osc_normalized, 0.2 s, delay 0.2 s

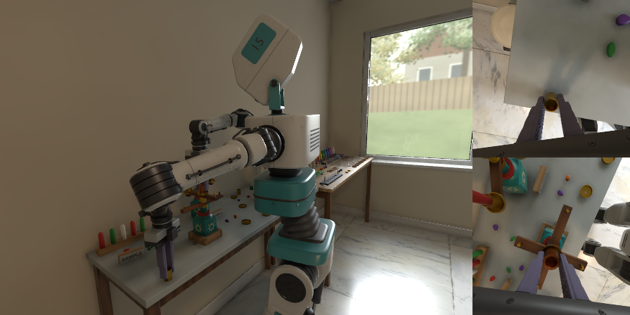R 399 45 236, 0 0 -100, -100 -3 0, 31. L 349 337 28, -1 0 -100, 15 -99 0, 26. Base. Camera -227 881 528, 47 -87 -16, -88 -47 -4

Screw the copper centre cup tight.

[0.000, 0.000, 0.000, 0.008, 0.011, -0.652, 1.00, 0.000, 0.000, 0.000, 0.000, 0.000, 0.000, 1.00, 0.000, 0.000, 0.000]
